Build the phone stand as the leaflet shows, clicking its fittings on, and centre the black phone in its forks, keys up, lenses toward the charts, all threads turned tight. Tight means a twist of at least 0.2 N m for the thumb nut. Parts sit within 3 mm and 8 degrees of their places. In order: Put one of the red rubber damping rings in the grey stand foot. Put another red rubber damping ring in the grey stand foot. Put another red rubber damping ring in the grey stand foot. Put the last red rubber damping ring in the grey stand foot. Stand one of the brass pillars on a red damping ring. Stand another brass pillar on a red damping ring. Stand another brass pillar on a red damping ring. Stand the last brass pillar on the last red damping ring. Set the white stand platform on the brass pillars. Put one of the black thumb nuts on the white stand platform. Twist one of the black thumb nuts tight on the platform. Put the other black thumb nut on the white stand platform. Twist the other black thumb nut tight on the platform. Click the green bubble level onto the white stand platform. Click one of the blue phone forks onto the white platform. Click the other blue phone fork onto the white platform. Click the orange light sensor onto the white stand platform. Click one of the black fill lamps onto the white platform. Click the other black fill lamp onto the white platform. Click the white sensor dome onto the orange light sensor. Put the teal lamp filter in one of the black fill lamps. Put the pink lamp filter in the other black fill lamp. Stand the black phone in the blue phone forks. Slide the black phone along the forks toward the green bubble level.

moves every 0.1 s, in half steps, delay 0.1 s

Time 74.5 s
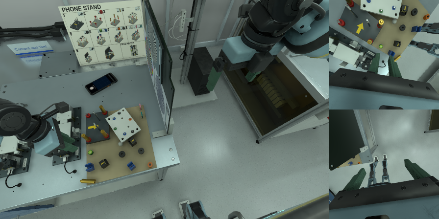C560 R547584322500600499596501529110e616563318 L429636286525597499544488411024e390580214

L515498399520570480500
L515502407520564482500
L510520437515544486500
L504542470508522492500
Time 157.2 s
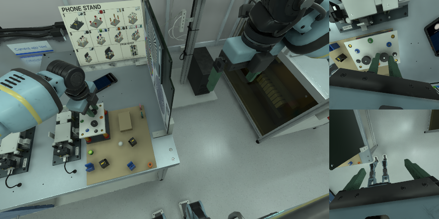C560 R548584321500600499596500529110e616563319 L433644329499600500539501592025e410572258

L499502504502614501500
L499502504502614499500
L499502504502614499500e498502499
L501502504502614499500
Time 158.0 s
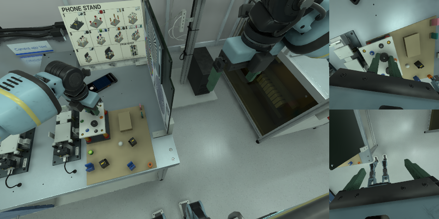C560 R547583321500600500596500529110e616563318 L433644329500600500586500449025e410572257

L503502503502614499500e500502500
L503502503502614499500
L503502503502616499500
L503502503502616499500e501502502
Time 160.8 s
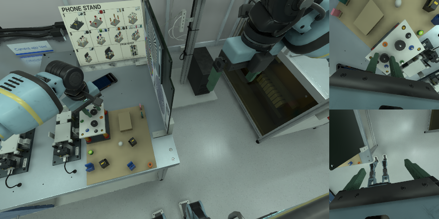C560 R547584321500600499596500529110e616563319 L433644329501600499450500413032e410573257

L500500500498386501500e500496500
L500500500499386498500
L500500500499384498500
L500500500499384498500e500494500
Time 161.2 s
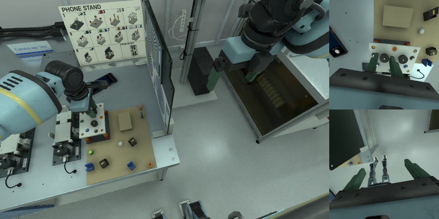C560 R548584322500600499596500529110e616563319 L433644329502600501532500405032e409573257

L501500502498386501500
L501500502498388501500
L500502500499386498500e500498500
L498500499499386498500
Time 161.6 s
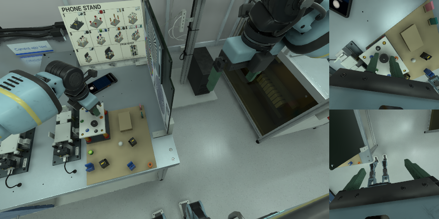C560 R548584321500600499596500529110e616563319 L433645329500600501592500461032e410572257

L498498499500386500500
L500500500500386500500e501496504
L502500501499386498500
L502500499499386498500e503494503
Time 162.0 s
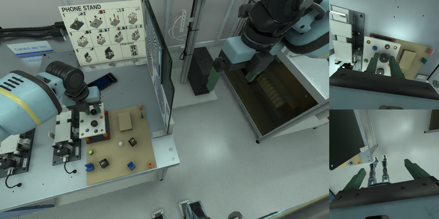C560 R547584321500600499596500529110e616563319 L433644329499600501590500544032e410572258

L499500498499386498500
L500500500500386500500
L499502498498384499500e503498505
L500500500499386498500
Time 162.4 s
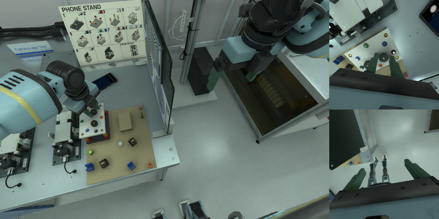C560 R547584321500600499596500529110e616563319 L433645329499600500526500596032e410571258

L498498501500386500500
L500500500500388500500e503494503
L500500500500402500500
L500500500500422500486
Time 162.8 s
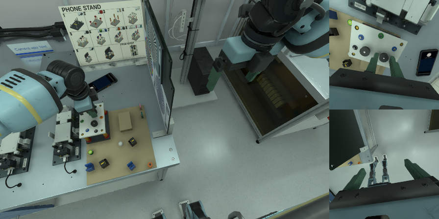C560 R547584321500600499596500529110e616563319 L433644329499600499446500584032e411570258

L502500499499454498500
hold
hold
L500500500500506500500
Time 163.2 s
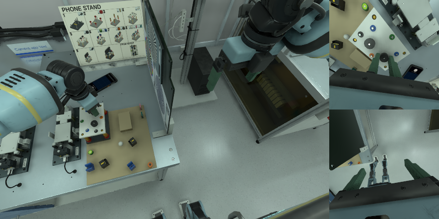C560 R547584321500600499596500529110e616563319 L433644329499600499425500566025e411570258

L500500500500532500500
L500500500500562500490
L501500502500588500500e500498500
L501500502501606502500
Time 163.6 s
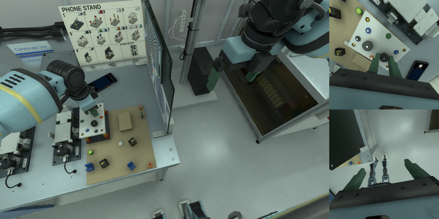C560 R547584321500600499596500529110e616563319 L433644329499600499449500586025e410571258

L501500502501614502500
L499500502502614499500e499500498
L499500502502614499500
L499500502502614501500
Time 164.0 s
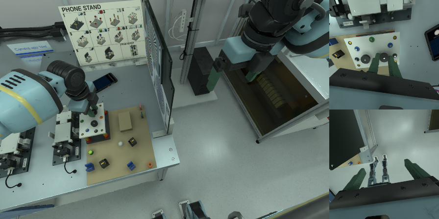C560 R547583321500600500596500529110e616563318 L433644329499600500530501595025e410571258

L499500504502614501500e497502497
L501500504502614501500
L501500504502614499500
L501500504502614499500e498500499
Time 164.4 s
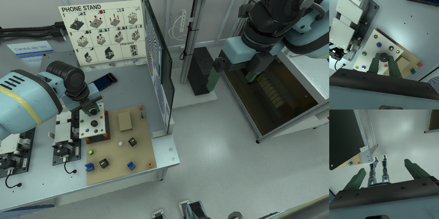C560 R547584321500600499596500529110e616563318 L433645329499600500591501541025e410572257

L501500504502614499500
L501500504502614499500
L501500504502614499500e499502498
L503500503502614499500
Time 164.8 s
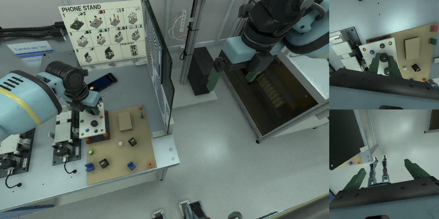C560 R547583321500600500596500529110e616563319 L433645329500600500591500459025e410572257

L503500503502614499500
L503500503502616499500e500502500
L503500503502616499500
L503500503502614499500
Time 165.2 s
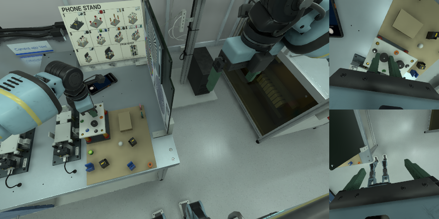C560 R547584321500600499596500529110e616563319 L433645329501600500529499404025e410573257

L503500503502614499500e500500500
L502500501502614499500
L502500501502614499500
L502500501502614499500e500500500
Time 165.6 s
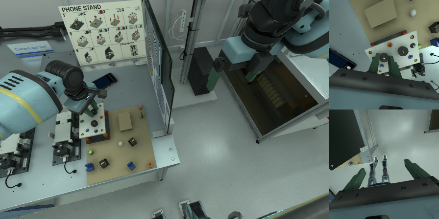C560 R547584321500600499596500529110e616563319 L433645329501600499448499415025e410574258

L502500501501614498500
L502500501501612498500
L502500501502600499500e499500498
L502500499502580499500
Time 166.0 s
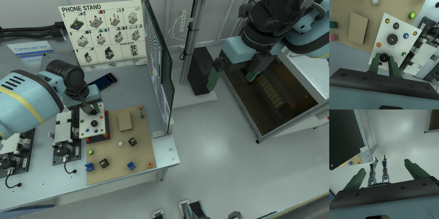C560 R547584321500600499596500529110e616563319 L433645329500600498402499481025e410574258

L502500499501546498500
hold
hold
hold
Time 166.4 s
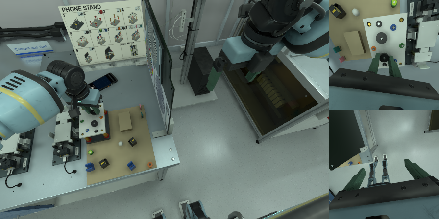C560 R547584322500600499596500529110e616563319 L433645329500600499400500510025e410574258

L502500499499500498515
L502500499499500498507
hold
L498500501
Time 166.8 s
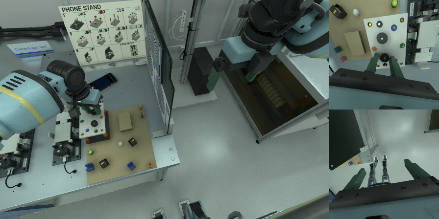C560 R548584321500600499596500529110e616563319 L433645329500600498400500510032e410574258

L498500501500482500500
L500500500500452500500
L500500500500424500500e500496500
L500500500500402500500
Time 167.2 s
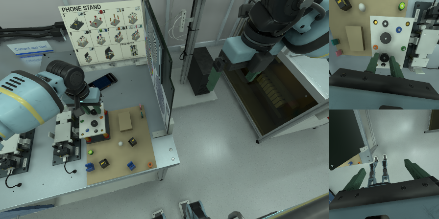C560 R547584321500600499596500529110e616563319 L433645329501600499403500478032e410574258

L500498500500390500500
L500500500499386498500e498496499
L500500500499386498500
L500500500498386501500
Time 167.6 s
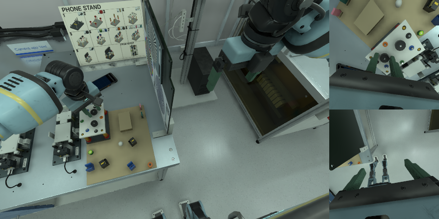C560 R547584322500600499596500529110e616563319 L433645329502600500451501413032e410573257

L500500500498386499500e500496500
L501498502499384498500
L501498502500384500500
L500500500498386501500e500496500
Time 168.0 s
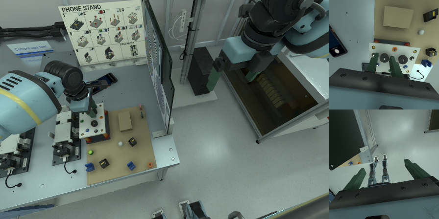C560 R548584321500600499596500529110e616563319 L433644329501600501534500406032e409573257

L500500500499386498500
L500500500499386498500
L500500500498386499500e502494501
L500500500498386501500
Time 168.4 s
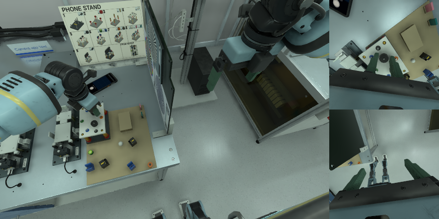C560 R547584321500600499596500529110e616563319 L433645329501600501593499463032e409573257

L500498500500386500500
L499502498499384498500e500496500
L498500501499384498500
L501498502500386500500
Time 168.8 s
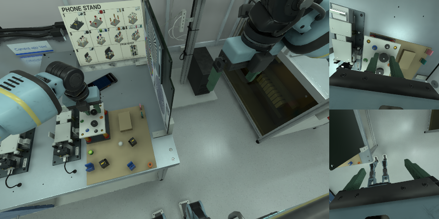C560 R547583321500600500596500529110e616563318 L433644329500600501589500546032e410571257

L500500500498394501500e503496503
L500500500499410498500
L500500500499438498481
L500500500500470500500
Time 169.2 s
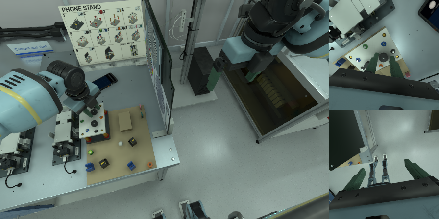C560 R548584322500600499596500529110e616563319 L433644329499600500543500590027e410571258

hold
L501498502
L501498502502508499500
L501498502500522500500
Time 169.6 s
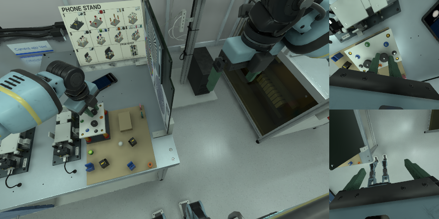C560 R547584321500600499596500529110e616563319 L433644329499600500541500591025e410571258

L501498502500548500500
L501498502502580499500e499498498
L501498502502602499500
L501498502502610499500
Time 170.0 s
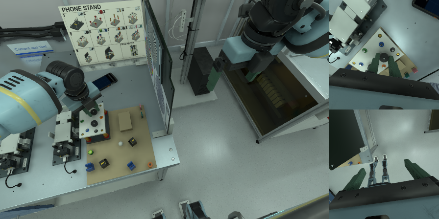C560 R547583321500600500596500529110e616563318 L433644329500600500582500558025e410572258

L501498502502612499500e498500499
L501498502502614499500
L502498501502612499500
L502498501502612499500e498502499
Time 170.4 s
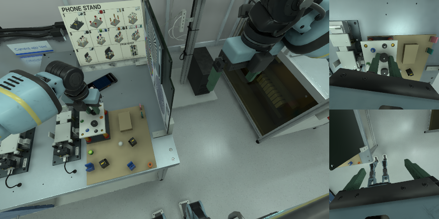C560 R547584321500600499596500529110e616563319 L433644329500600500598500479025e410573257

L502498501502614499500
L502498501502614499500
L501498502502612499500e499500498
L502498501504612499500
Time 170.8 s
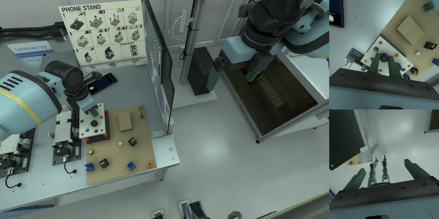C560 R547583321500600500596500529110e616563319 L433645329501600500549499413025e410573257

L502498501504612499500
L502498501502614499500e500500500
L501498502502610501500
L501498502502604501500
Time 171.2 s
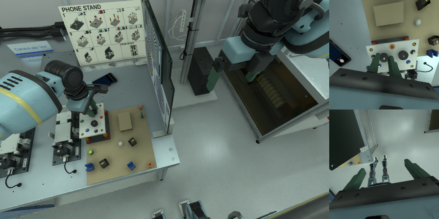C560 R547584321500600499596500529110e616563319 L433645329501600498469499405025e410574258

L501498502504582499500e499498498
L501498502502548499500
L501498502502520499500
hold
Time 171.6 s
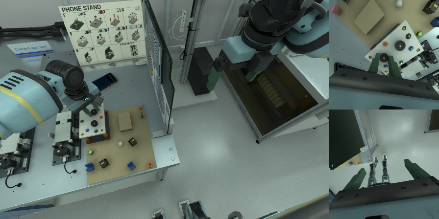C560 R547584321500600499596500529110e616563319 L433645329501600498434499425025e410573258

hold
L501498502502508499500
L501498502502520499500
L501498502502538499500
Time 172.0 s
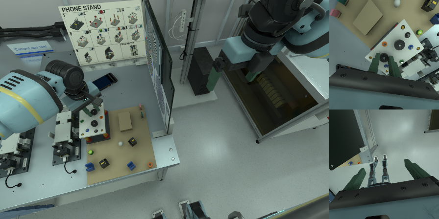C560 R547584321500600499596500529110e616563319 L433645329501600498429499430025e410574258

L501498502502554499500
L501498502502562499500
L501500502502564499500e498498499
L501500502502562499500
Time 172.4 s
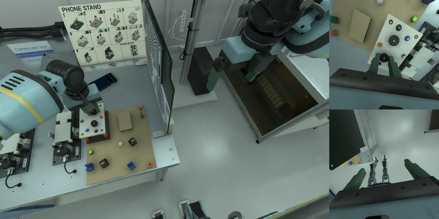C560 R547584321500600500596500529110e616563319 L433645329500600498406499465025e410574258

L501500502502552499500
L501498502501534498500
L502498501501516498500
L502498499502506499500
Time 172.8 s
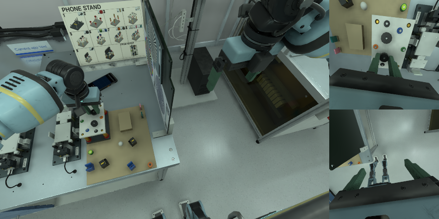C560 R547584322500600499596500529110e616563319 L433645329500600498401500489025e410574258

hold
hold
L502498499500502500515
L502498499500502500507
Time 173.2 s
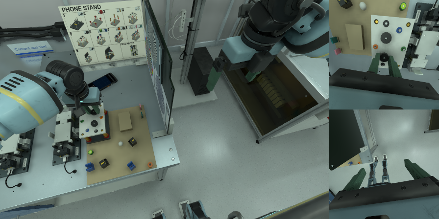C560 R547584322500600499596500529110e616563319 L433645329500600499400500490026e410574258

hold
hold
L498502501498494501500
L498502501498468499500
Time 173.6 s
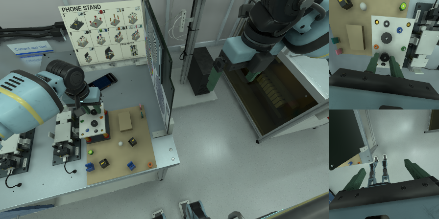C560 R547584321500600499596500529110e616563319 L433644329500600499401500489032e410574258

L500500500499436498500e500496500
L500500500500408500500
L500498500500392500500
L499500498500386500500e499496498
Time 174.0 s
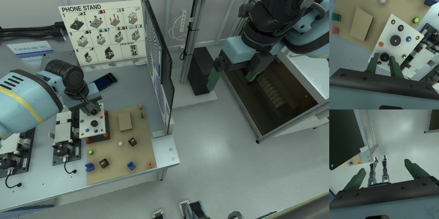C560 R548584321500600499596500529110e616563319 L433644329501600499425500433032e410574258

L500498500498384501500
L501498502499382498500
L502502499499384498500e498498499
L498498501500400500500
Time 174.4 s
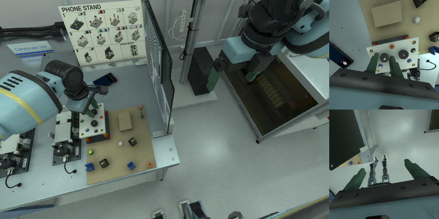C560 R548584322500600499596500529110e616563318 L433644329502600500502500400032e410573257

L500496500500420500481
L500500500498452499500
L501500502
L501500502500498500500
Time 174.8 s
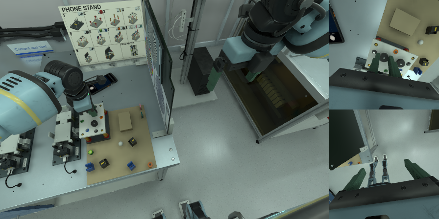C560 R548584321500600499596500529110e616563318 L433644329501600500539500408024e410573257

hold
L501500502500508500500
L501500502502518499500
L500500500502538499500e498496501
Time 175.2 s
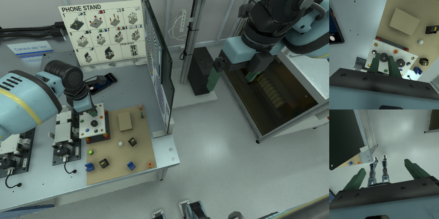C560 R548584321500600499596500529110e616563318 L433644329502600500534500406024e410573257

L498500501500554500500
L498500501501562502500
L499500502502558501500
L501500502502540499500
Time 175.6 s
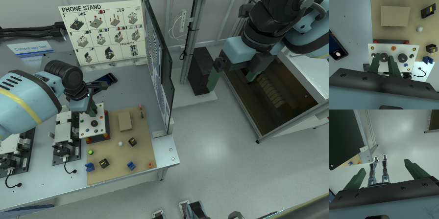C560 R548584321500600499596500529110e616563319 L433644329502600499496500400024e410573257

L501500502502522499500
hold
hold
L499500502501504502515
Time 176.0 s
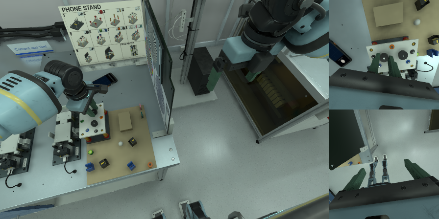C560 R547584321500600500596500529110e616563319 L433644329502600499487500401024e410574257

L499500502501504502508
L500502500500502500500
hold
hold
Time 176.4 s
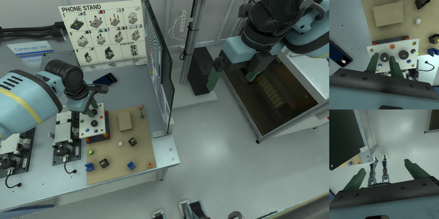C560 R547584321500600499596500529110e616563319 L433644329502600500486500401032e410574257

hold
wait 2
L500482500
L501468498500496500500
L503470487500478500500e491476490
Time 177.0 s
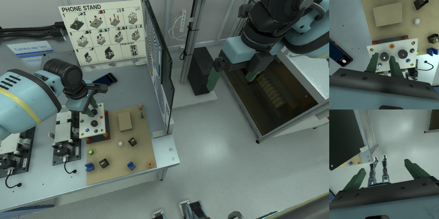C560 R547584322500600499596500529110e616563319 L433641329502600500487500401032e409572257

L507484473498456501500
L510494460499432502500
L512500451499418502500
L511506456499426502500
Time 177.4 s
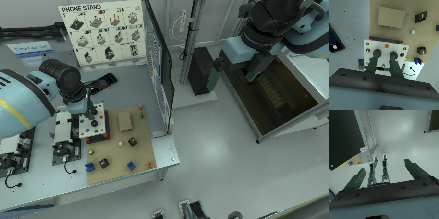C560 R548584322500600499596501529110e616563319 L435639321500600500532500405032e405570252

L508512467498444501500e487496483
L506524482498468501500
L503530495
L500524500
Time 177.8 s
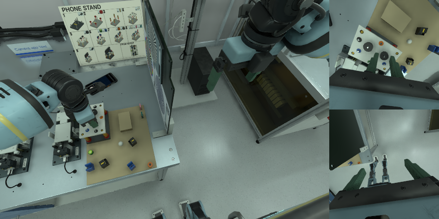C560 R548584321500600499596500529110e616563319 L437643317499600499556500417032e404570250

hold
hold
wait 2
L500500500500500500481
hold
